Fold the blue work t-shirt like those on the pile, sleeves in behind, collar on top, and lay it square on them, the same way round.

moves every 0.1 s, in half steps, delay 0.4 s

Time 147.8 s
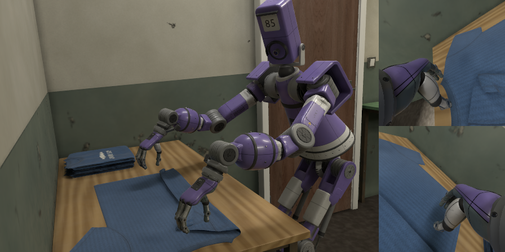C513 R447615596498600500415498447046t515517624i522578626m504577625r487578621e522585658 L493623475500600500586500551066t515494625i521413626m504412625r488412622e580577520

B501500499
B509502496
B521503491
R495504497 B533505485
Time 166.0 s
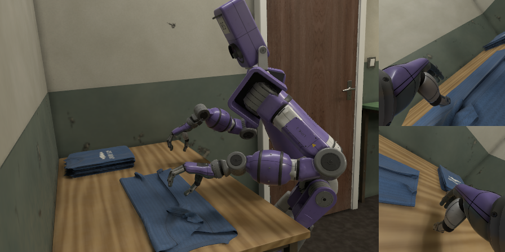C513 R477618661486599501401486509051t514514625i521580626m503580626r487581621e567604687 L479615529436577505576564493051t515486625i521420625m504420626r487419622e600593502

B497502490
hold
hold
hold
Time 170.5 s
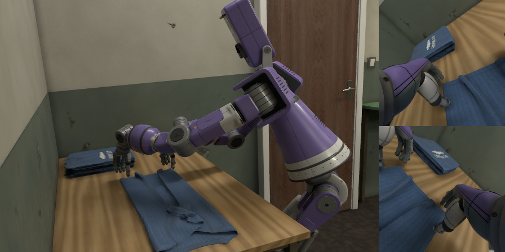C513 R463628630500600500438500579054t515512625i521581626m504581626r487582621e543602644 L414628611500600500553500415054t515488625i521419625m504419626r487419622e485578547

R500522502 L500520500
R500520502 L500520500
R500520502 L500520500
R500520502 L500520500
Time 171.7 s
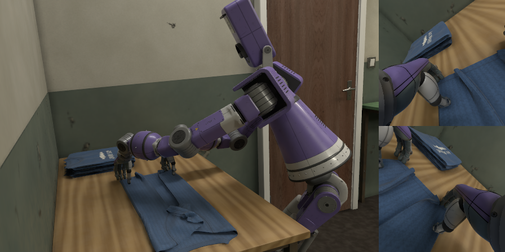C513 R463636631500600500438499579054t515512625i521581626m504581625r487582621e545605643 L414637611500600500553501415054t514488625i521419625m504419626r487419622e486581550

R503506497t501516498i500491499m500495499 L501502496t501485498i500508499m500504499
R505506495t501523496i500487498m500493499r500495500 L502502493t501478496i499513499m500507499r500505500
R505506495t501521495i500487498m500492499r500495500 L502502493t501481496i499512498m500508498r500505500
R505506495t501515496i500489498m500492499r500494500 L503500495t501486497i500510499m500508499r500506500
R505504495i500492499m500493500r500493500 L503500495t500494499i500506499m500507500r500507500
R505504495t500502500i500496500r500494500 L503500495t500500501i500503500r500506500
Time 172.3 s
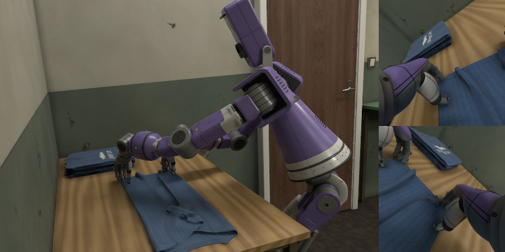C513 R463636630500600500438499579040t516521624i521576625m504578625r487577621e545605643 L415637610500600500553500415039t516477623i521425625m504422625r487424622e487581549

R505504495t500501501i500497500m500496500r500495500 L503500495t500503501m500503500r500506500
R505504495t499500501m500497500r500495500 L503502495t500504502i500500501r500505500
R505504495t499502500i500497500m500497500 L502502493t500502501i500501500m500502500
R506504492t500504499i500496499m500496500r500497500 L502500493t500498500i500502500m500503500
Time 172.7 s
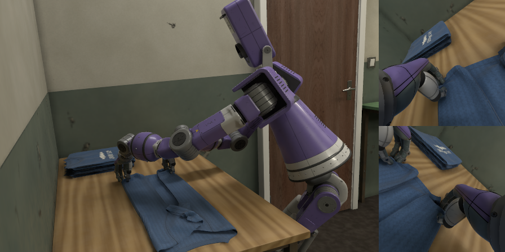C513 R464637629500600500438499579013t517538620i521563623m504569624r487569621e546605642 L415637609500600500553500415012t516461620i521436624m504432624r487431622e487582547

R506504492t500505499i500495499m500496500r500498500 L502500493t500495499i500504499m500504500r500502500
R505504495t500508498i500493499m500495500r500497500 L503500495t501489496i500507498m500505499
R505504495t500508497m500496499 L503500495t501489496i500508498m500505499r500502500
R504504493t500509497i500493498m500496499r500497500 L503502495t501491497r500502500
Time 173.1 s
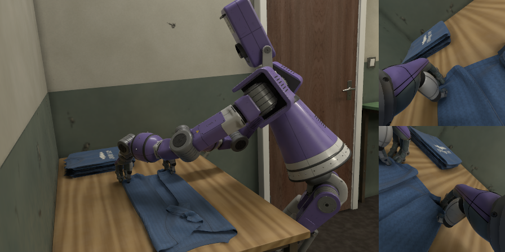C513 R465637628499600500438499579010t517538621i521562624m504565624r487564621e546606642 L416637608500600500553500415014t516465622i520437624m504434624r487437622e487583545

R506504492t500509497i499492498m500495499r500497500 L503502495i500506499m500503500
R506504492 L503502495t500493498i500507498m500503500r500502500
R505504495t500510497i499491497r500498500 L503500495t500492498r500502500
Ri500490497m500496499r500498500 L501500496t500491497i500508498m500504499r500503500
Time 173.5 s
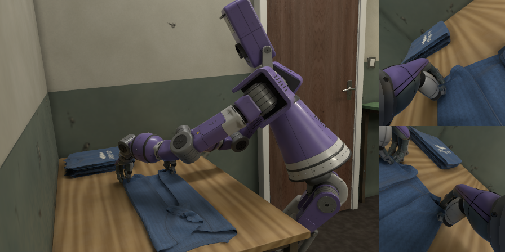C513 R466637627499600500438499579005t517541621i521560624m504562624r487561622e547606642 L417637607500600500553500415002t517457620i521441623m504439623r487439622e488584543

Rt500511496m500495499r500498500 Lt500491497i500509498
Rr500498500 Lt500491496m500505498r500502500
R501506498i500489497r500498500 Lt500490496i499510497m500505499r500502500
Rt500512495m500495498 Lt500489496
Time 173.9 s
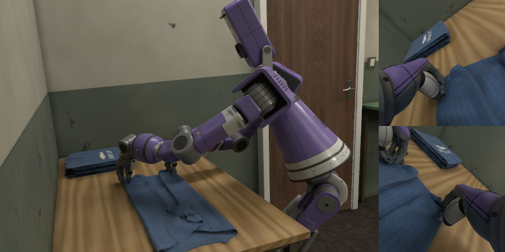C513 R466637626499600500438499579003t517542621i520559624m504560624r487558622e547607641 L417637606500600500553500415001t517457621i521441624m504440624r487442622e488584542

hold
Rt500513495i499489496r500498500 Lt500488495i499511496m501505498r500502500
Rm500495498 Lt500487495
L500502500
hold
Li500512496
Ri500488496
Lm500506498
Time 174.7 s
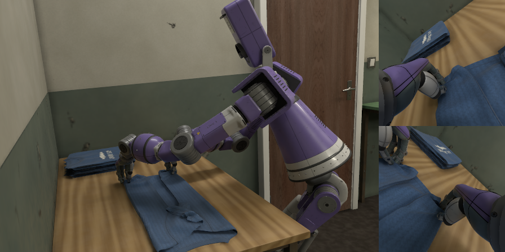C513 R466636626499600500438499579002t517541622i521559625m503558624r487555622e547607641 L417637606500600500553500415000t517457622i521442625m504442625r487446622e488584542

hold
Rm501495499 Lr500501500
Rt500514495
R501504498 L500500500
R501498498500498500500m500495498r500499499 L498494500
R502488500502498501500t500515494m500494498r500498499 L498484500502500501500
R500478502502496501500i499487496e497494511 L499474502505498503500
R499470502505494503500e493492514 L500470502505498503500t500486494i499512495
R499466504505494505500i499487495e495494514 L499466502507498504500
R501466504505496505500t500516494i499486495m500494498r500499500e495494512 L499466502507498504500
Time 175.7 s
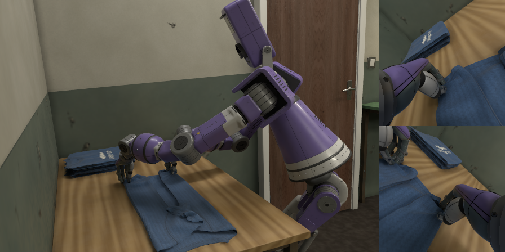C513 R466636626499600501438499578002t517541622i521559625m504558625r487554622e547607641 L417636606500600500553500415000t517457622i521442625m504443625r487447622e488584542

R500464502505494505500 L499464504507498504500
R499464502505494505500 L499464504507498502500
R499466504505496505500t501517493m501493497r500499500 L499466502505498503500
R499468504505496503500r500498500 L499468502505498503500
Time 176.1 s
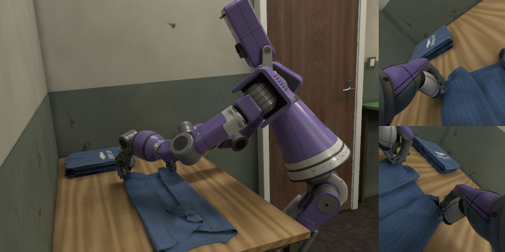C513 R466630627497600504435495576002t517541623i521558626m504557625r487553621e546605644 L417630606497600504554505416000t517457622i520442625m504443625r487447622e488584538

R499474504505496503500i499485495 L499474502505500503500
R501480504503496503500 L499480502505500503500
R500488502502498501500i499485494 L500488500
Rt500518493 L500496500
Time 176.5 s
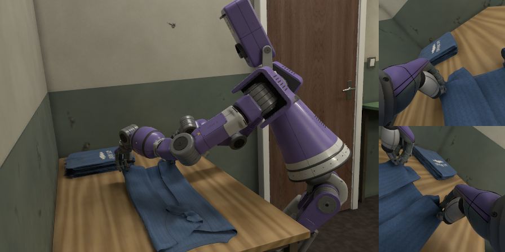C513 R466622627492599508433489573001t517541623i521558626m504556625r487552621e545604646 L417622607494599509555510417000t517457622i520442625m504443625r487447622e488583536

hold
hold
hold
Rm500493497
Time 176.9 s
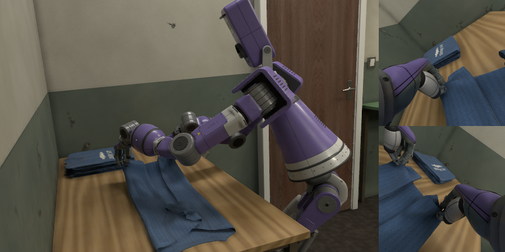C513 R466618628490599510431486571001t517541623i520558626m504556625r487550621e544603647 L416618608492599512555514418000t517457622i520442625m504443625r487447622e488583535

hold
hold
Ri500485494
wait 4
R500494502500498502500 L500494502500498502500
R499486504503496503500 L499486504502498501500
R498478507503496503500 L497478505505498503500
R498476507503494503500 L498476507505498503500
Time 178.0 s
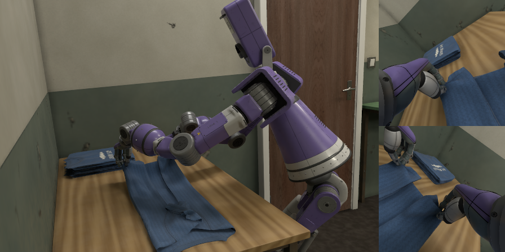C513 R466618628490599510431486571001t517541623i521558626m504556625r487550621e544603647 L416618608492599512555514418000t517457622i520442625m504443625r487447622e487583535

R500474508503494505500 L498474507503498503500
R498472511503494505500 L496470509505496503500
R498468511505494505500 L496468509505496505500
R498466511506492507500 L496466509505498505500e495490495
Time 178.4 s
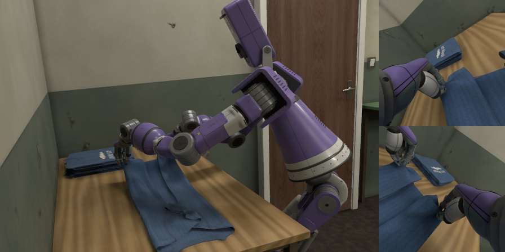C513 R466615629488599511430484569001t517541623i521558626m504556625r487550621e544602648 L416615609491599513556516419000t517457622i520442625m504443625r487447622e487583534

R498466511506492507500 L496466509507496504500e495488495
R498464511506492507500 L497464511507496504500e496492499
R497464511504492507500 L497462511505496505500
R497462511504492507500e495486524 L497462511505496505500
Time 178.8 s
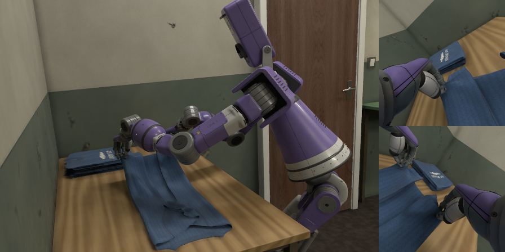C513 R465608631484598514427479566001t517541623i521558626m504556625r487550621e543601651 L415608611487598516557521421000t517457622i520442625m504443625r487447622e487582534

R498462511506492507500 L497462511507496504500
R498464511506490507500 L497464511508498506500
R497464513506490507500t500518492 L496464509508498506500
R497464513506492507500 L496464509505496505500
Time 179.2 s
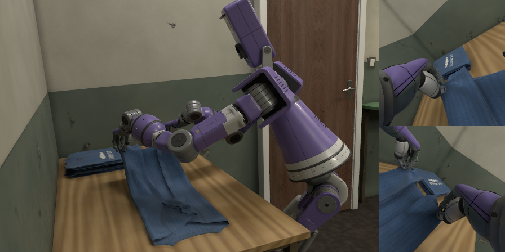C513 R464600634477596516425472560001t517541623i521558626m504555625r487550621e543599655 L414600613484597520559526423000t516457622i520442625m504443625r487447622e486580534

R498464511504492507500 L497464511505496505500
R498466511504492507500 L497466511505496505500
R498468511506494507500 L498468509505496503500
R498470509506494507500 L498470507505496503500
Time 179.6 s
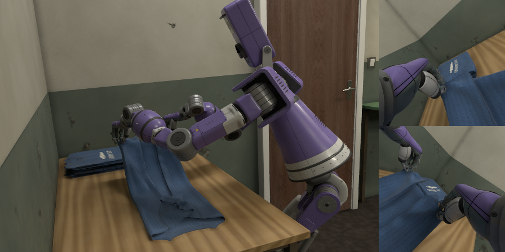C513 R464592636471594518422466553000t517541623i521558626m504555625r487550621e542596659 L413592615479594525559533426000t516457622i520442625m504443625r487447622e485578535

R498472509503494505500 L496472507505498505500
R498476509503494505500 L498476507505498505500
R499480506 L498480507505498503500
R499482504503496503500e499488513 L499482506
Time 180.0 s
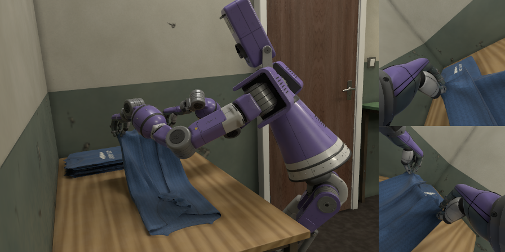C513 R463584639465591521422459547000t518542623i521558626m504555625r487550621e542593663 L412584618475593528561538430000t516457622i520442625m504443625r487447622e484576537

R499490502 L499490502
hold
hold
hold
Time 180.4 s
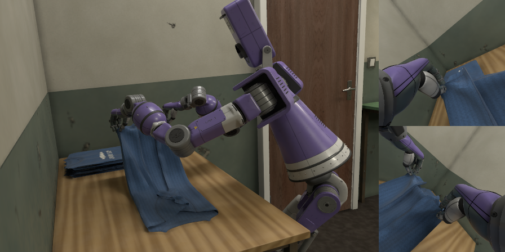C513 R463579641461590521421456543000t518542623i521558626m504555625r487550621e541592665 L411579619472591531560542432000t516457622i520442625m504443625r487447622e484576537

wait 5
B499501500
B499502500
B498502500
B497503500
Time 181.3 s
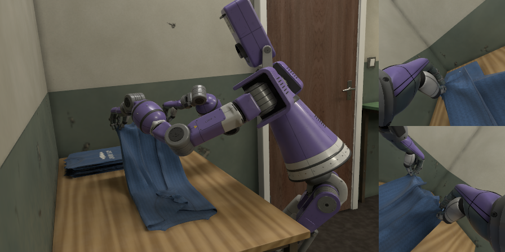C513 R462578641460589521421455542000t518542623i521558626m504555625r487550621e541591666 L411578620472591531560542432000t516457622i520442625m504443625r487447622e483575538

B496504500
B496504500
B496505500
B495506500
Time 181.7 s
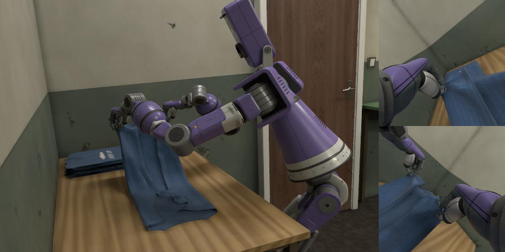C513 R462578640460589521421455542000t518542623i521558626m504555625r487550621e542591665 L412578619472591531561542432000t516457622i520442625m504443625r487447622e484575537

B494506500
B494506500
B494506500
B493507500
